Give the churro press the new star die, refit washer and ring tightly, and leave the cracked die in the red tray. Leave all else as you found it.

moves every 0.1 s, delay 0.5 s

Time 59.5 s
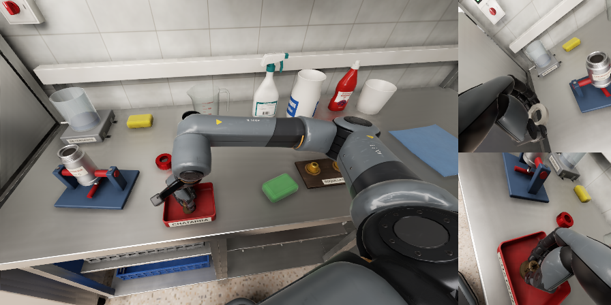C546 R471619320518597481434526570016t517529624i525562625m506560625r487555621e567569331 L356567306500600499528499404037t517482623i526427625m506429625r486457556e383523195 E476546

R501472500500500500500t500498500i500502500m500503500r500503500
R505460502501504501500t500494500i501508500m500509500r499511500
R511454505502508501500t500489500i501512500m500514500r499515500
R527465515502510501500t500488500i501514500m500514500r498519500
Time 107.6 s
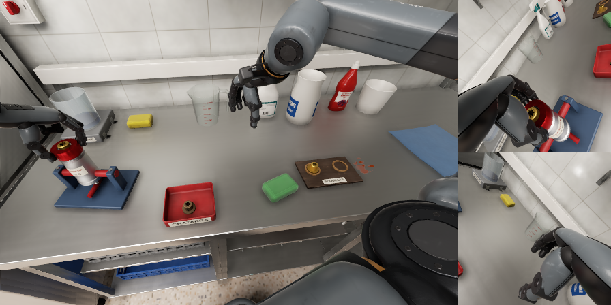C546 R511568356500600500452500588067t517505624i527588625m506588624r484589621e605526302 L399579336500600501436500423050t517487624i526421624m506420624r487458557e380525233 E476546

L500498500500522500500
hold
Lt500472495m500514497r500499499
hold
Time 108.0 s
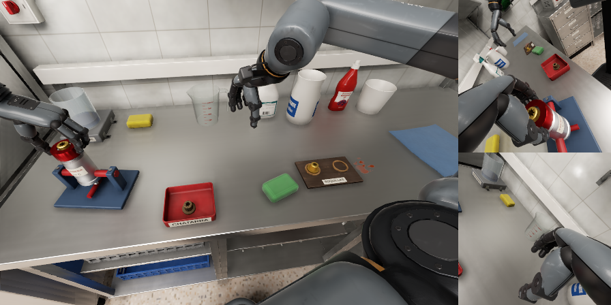C546 R511568356500600500453500588067t517505624i527588625m506588624r484589621e605526302 L399580336500600501400500500050t518487624i526421624m506420624r487458557e386533255 E476546

Lt500486498i500507499m500507498
L500498500500498501500t501500500i500501500m500501500r500501501
L500498500500496501500t501501500i500499500m500499500e499495497
L500498500500493500500t501502500i500499500m500499500e498494495
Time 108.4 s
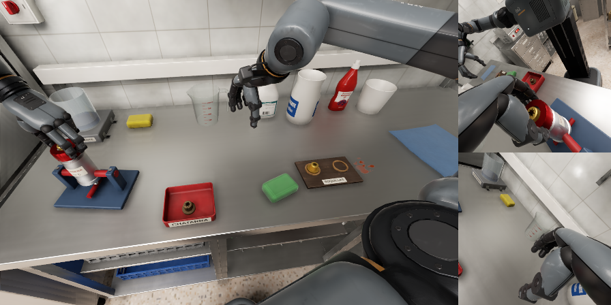C546 R511568356500600500452500588067t517505624i527588625m506588624r484589621e605526302 L399580336501600501405501530050t518488624i526421625m506420625r487458557e389535260 E476546

L500499500500481500500t501502500i500498500m500499500
L500501500500463500500t501502500i500498500m500498500
L500501499500450500500t500505500i501493500m500494500r500501503e478491453
L501500498500446500500t499504500i500495500r500501505
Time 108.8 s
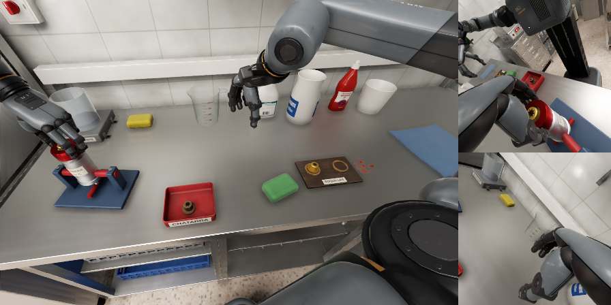C546 R511568356500600500452500588067t517505624i527588625m506588624r484589621e605526302 L399580336500600501404500528053t517489624i527420625m506419625r487458557e389534259 E476546

L501500498500446500500t499502500r500501505
L502501499501447500500r500501506e493483455
L502501500501450500500
L501500500501454500500r500500503e502483473
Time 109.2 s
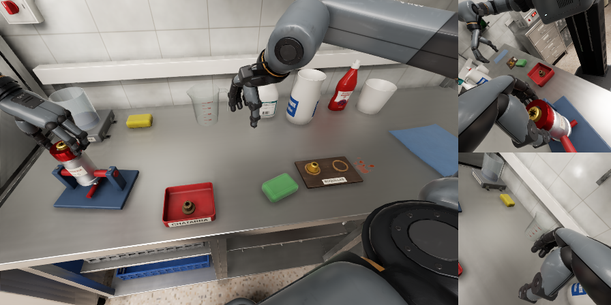C546 R511568356500600500452500588067t517505624i527588625m506588624r484589621e605526301 L399579336499600500401499489058t518492624i527417625m506417625r487458558e382531247 E476546

L501500500501457500500t499499500
L501500501501458500500
L501500501501458500500
L501500501501457501500
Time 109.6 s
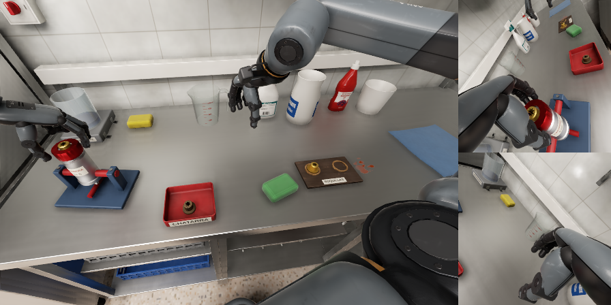C546 R511568356500600500452500588067t517505624i527588625m506588624r484589621e605526302 L398580336499600499446499416065t517495624i527413625m506413625r487460565e379525229 E476546

L500500501500453501500
L500500501500448501500e506492527
L500500501500446502500
L500499501500446502500
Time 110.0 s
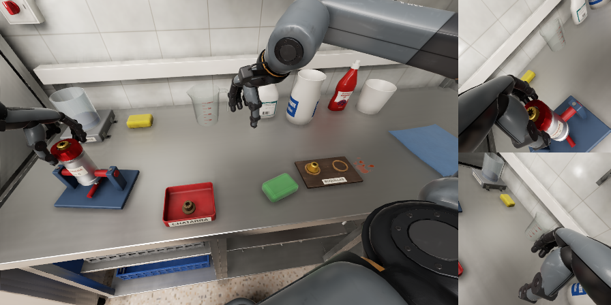C546 R511568356500600500453500588067t517505624i527588625m506588624r484589621e605526302 L399579336501600500499500400065t517494624i527413625m506413625r487460566e380521224 E476546

L500500501500446501500e519492546
L500499501499446502500e525488546
L499499500499446502500
L500499500499446501500e529495542
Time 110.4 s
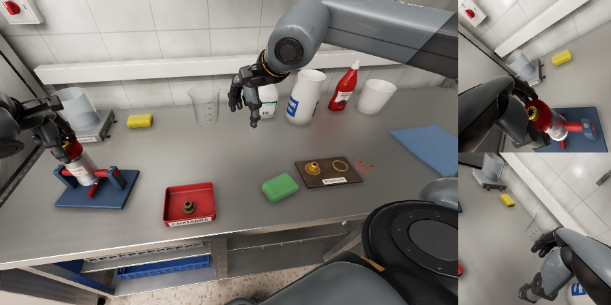C546 R511568356500600500452500588067t517505624i527588625m506588624r484589621e605526302 L399579336501600500573499432065t517494624i527413625m506413625r487460566e382519234 E476546

L500501500498446501500e538487540
L501500500498453501500e541482533
L501498500499473501500
hold
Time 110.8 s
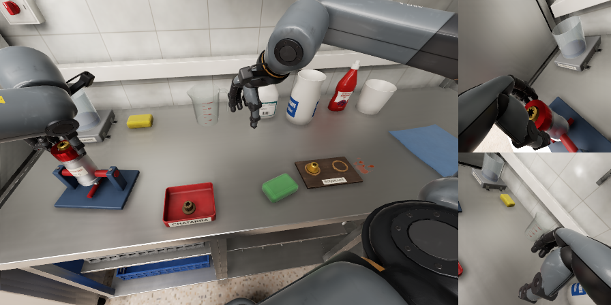C546 R511568356500600500453500588067t517505624i527588625m506588624r484589621e605526302 L399579336501600502600499506065t517494624i527413625m506413625r487460566e391515253 E476546

hold
hold
L500500500500500500500
Li500501500m500501500
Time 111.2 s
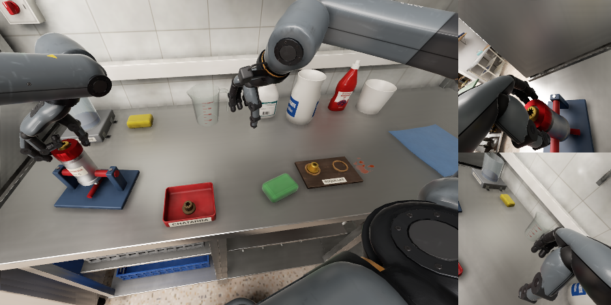C546 R511568356500600500453500588067t517505624i527588625m506588624r484589621e605526301 L399579336500600501578499563065t517494624i527413625m506413625r487460566e405510265 E476546

L501500500500501500500t500494500i499507500m500507500e503496500
L500500500500503500500t500489500i499512500m500512500e504494499
L500500499500507500500t500489500i499512500m500512500e504491497
L500500499500512500500t500499500i500501500m500501499
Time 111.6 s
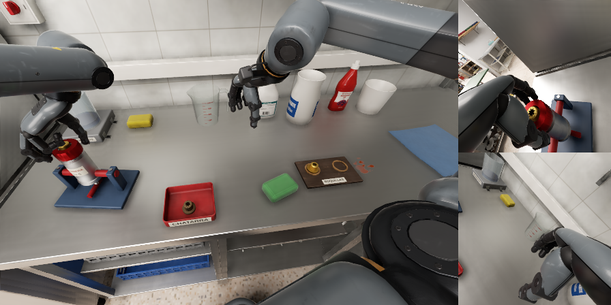C546 R511568356500600500452500588067t517505624i527588625m506588624r484589621e605526302 L399579336500600501576499565065t517494624i527413625m506413625r487460566e405510266 E476546

L501500500500525499500t501486498i500506499m500506498r500500499
L501501500500541499500t502472495i499512498m500512496r500500497
L500500500501550500500t502464491i499518497m500517495
L500500499501552499500t502466492r500500497
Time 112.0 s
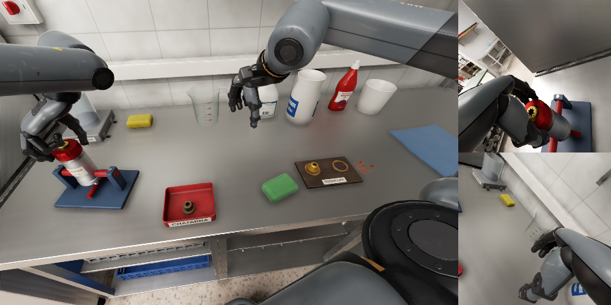C546 R511568356500600500453500588067t517505624i527588625m506588624r484589621e605526302 L399579336500600500579500561053t517489624i527419625m506420625r487460566e406508265 E476546

L500500499500552499500t503464491i498520497m500520495r500500497e474502458
L500500500500552499500t503465491
L501501500501552499500m500519495r500500497
L501501499501552499500e481513459
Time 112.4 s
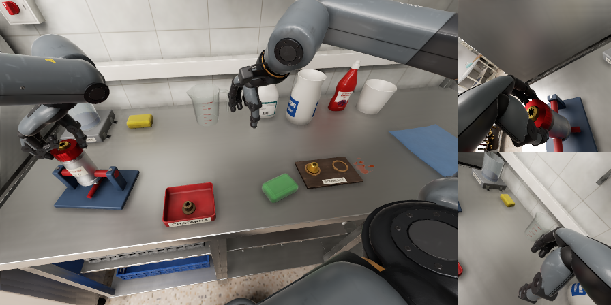C546 R511568356500600500452500588067t517505624i527588625m506588624r484589621e605526301 L399579336500600500598500521051t517487624i527419625m506419624r487460564e399505254 E476546

L501501499500550499500r500499497
L501501500500548499500
L500501500500545499500
L500501499500541499500t504464491r500499499
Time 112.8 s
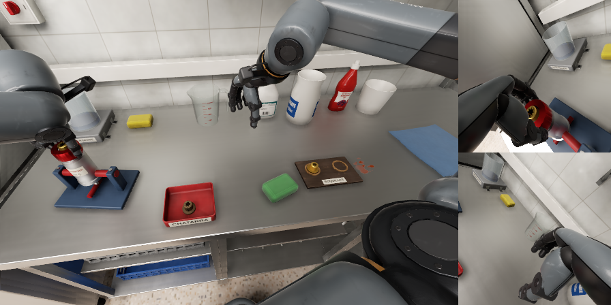C546 R511568356500600500452500588067t517505624i527588625m506588624r484589621e605526302 L399579336500600500583500445050t516487624i527420625m506420624r487460561e388509236 E476546

L500501500499538499500
L500501500499538500500e495512507
L500501500500540500500e492522512
L500501500500539500500e492526517
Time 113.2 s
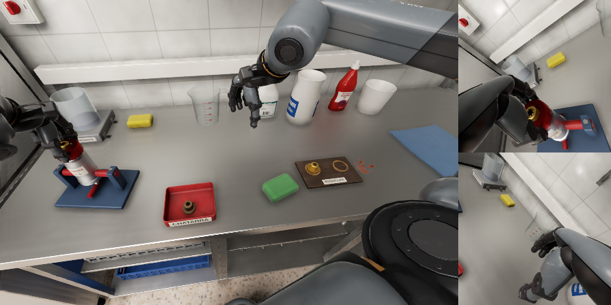C546 R511568356500600500452500588067t517505624i527588625m506588624r484589621e605526302 L399579336500600501516501401050t516487624i527420625m506420624r487459558e384513225 E476546

L501500500500531500500
L501500500499523499500
L501500500499520500500
L501500500500520500500
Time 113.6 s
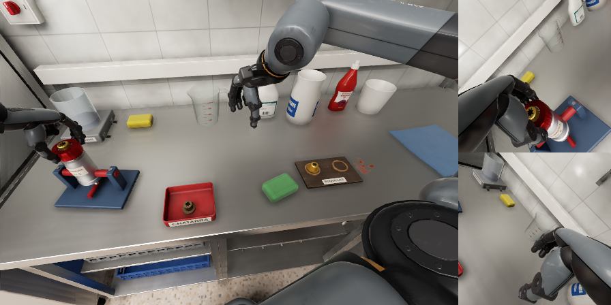C546 R511568356500600500452500588067t517505624i527588625m506588624r484589621e605526302 L398579336500600501460501409050t516487624i527420625m506420624r487458557e381519226 E476546

L501500500500519500500
L501500499499519500500
L502500499499520500500
L502500499500519500500t498463490m500516496r500499499
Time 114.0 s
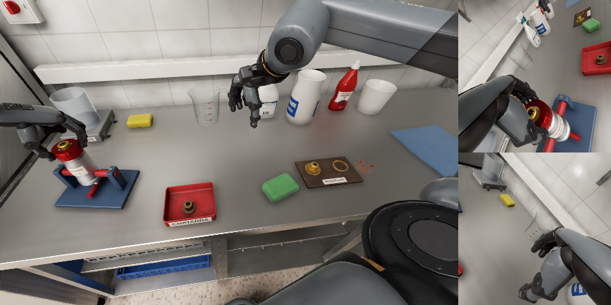C546 R511568356500600500453500588067t517505624i527588625m506588624r484589621e605526302 L399579336500600501428501430050t518487624i527420625m506421624r487458557e380524233 E476546

L502500498500515500500
L502500497500511500500t494463490i499518497
L501499499500498500500
hold
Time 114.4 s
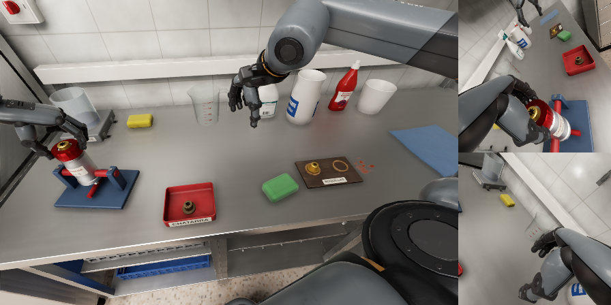C546 R511568356500600500453500588067t517505624i527588625m506588624r484589621e605526302 L398580336501600501414501449050t521487624i527420625m506422624r487458557e381527239 E476546

Lt493464490i499518497
hold
hold
Lt497474495i499513498m500512497
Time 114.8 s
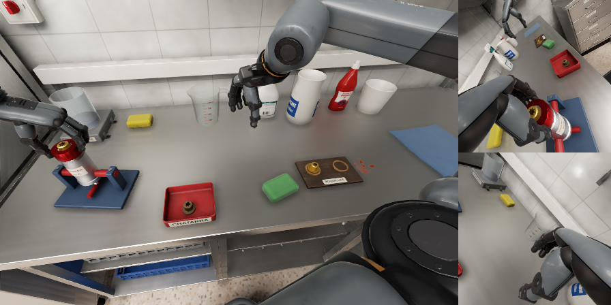C546 R511568356500600500453500588067t517505624i527588625m506588624r484589621e605526301 L399580336501600501408501460050t522487624i527421625m506422624r486457556e381529241 E476546

L501499500500503500500t498492500i500504500m500504500
L501498500t500501500i500499500m500499500
L500496500500501500500t500501500i500498500
L500487500t500501500i500498500m500498500
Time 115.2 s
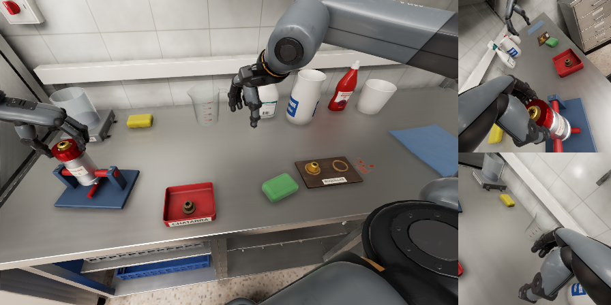C546 R511568356500600500452500588067t517505624i527588625m506588624r484589621e605526302 L398580336501600501409501458050t520487624i527421625m506421625r486457556e381528241 E476546

L500476499500498501500t500501500i500498500m500498500
L499470494500489501500t499505500i501494500m500494500r500501502
L498469487499480501500t498509500i501489500m500489500r500502506e498482471
L493474473499477501500t497512500i501486500m500485500r500503507
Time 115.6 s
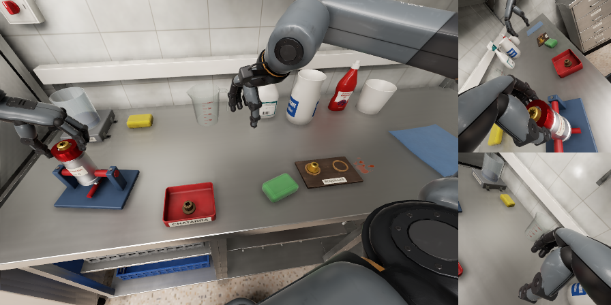C546 R511568356500600500452500588067t517505624i527588625m506588624r484589621e605526302 L398578336501600501409501459055t521490624i527419625m506420625r486457556e381528241 E476546

L490482460500478500500t497514499i501485499m500484499r500502506
L488488454500479500500r500501504
L488491455500481500500i500496500r500500503
L491494461499484500500m500499500
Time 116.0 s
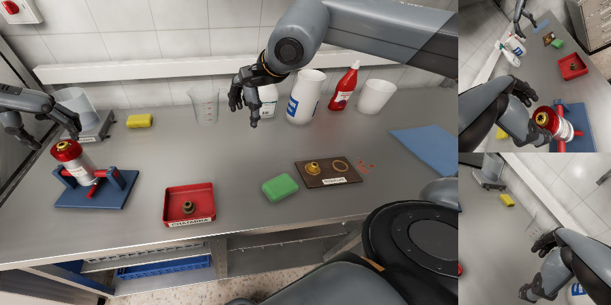C546 R511568356500600500452500588067t517505624i527588625m506588624r484589621e605526301 L398567334500600501416500445065t520495624i527412625m506414625r487458559e381523234 E476546

L494495470499487500500
L496497484499492500500
hold
hold
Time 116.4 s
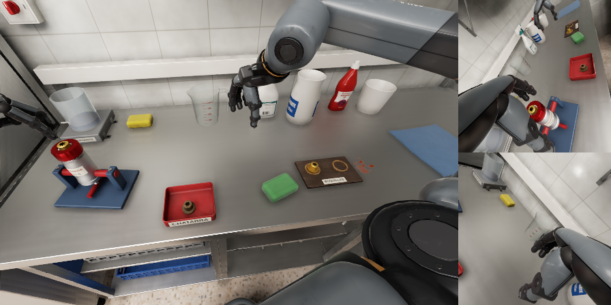C546 R511568356500600500452500588067t517505624i527588625m506588624r484589621e605526302 L393561316500600501438501422094t517509623i529398624m506398624r487460565e381521210 E476546

hold
Lt500499500
hold
hold
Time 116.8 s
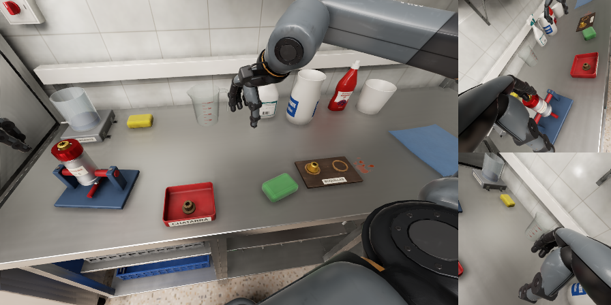C546 R511568356500600500452500588067t517505624i527588625m506588624r484589621e605526302 L391559307500600500449500414094t517509623i529398625m506398624r487460566e382522200 E476546

hold
L500500500
hold
hold
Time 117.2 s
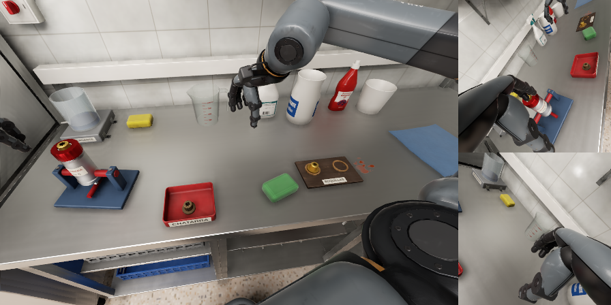C546 R511568356500600500452500588067t517505624i527588625m506588624r484589621e605526302 L391559307500600500449500414093t517508623i529398625m506398624r487460566e382522200 E476546

hold
hold
hold
hold
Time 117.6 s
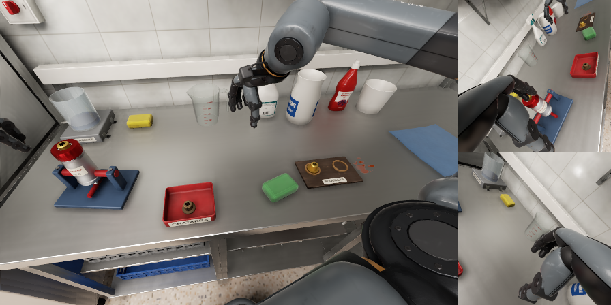C546 R511568356500600500452500588067t517505624i527588625m506588624r484589621e605526302 L392559307500600500448500414093t517508623i529398625m506398624r487460566e382522200 E476546

hold
hold
hold
hold
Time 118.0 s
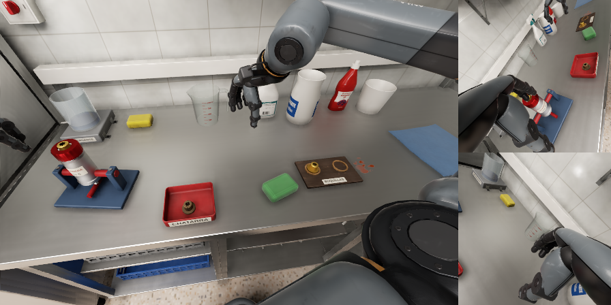C546 R511568356500600500453500588067t517505624i527588625m506588624r484589621e605526302 L392559307500600500448500414093t517508623i529398625m506398624r487460566e382522200 E476546

done
